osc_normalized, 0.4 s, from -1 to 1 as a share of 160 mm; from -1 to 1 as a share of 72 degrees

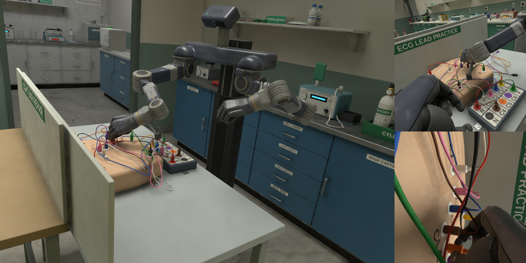R 634 -80 110, 5 -74 -67, 100 0 8, 1, tips 14 36 124, 16 58 126, 6 45 63, -10 44 56, -22 42 50. L 415 325 259, -18 -50 -85, -75 63 -21, 11, tips 15 -28 125, 15 -65 126, 7 -43 74, -10 -41 66, -21 -39 60. Base. Camera 1359 940 590, -74 -58 -33, -64 76 10

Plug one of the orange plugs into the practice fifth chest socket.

[-0.009, -0.001, -0.066, -0.003, -0.058, 0.000, 1.00, 0.006, 0.059, -0.036, 0.011, -0.058, -0.044, 0.000, 0.000, 0.000, 0.000, 0.000, 0.000, 0.000, 0.000, 0.000, 0.000, 0.000, 0.000, 0.000, 0.000, 0.000, 0.77, 0.000, 0.000, 0.000, 0.000, 0.000, 0.000, 0.000, 0.000, 0.000, 0.000, 0.000, 0.000, 0.000, 0.000, 0.000, 0.000, 0.000, 0.000]
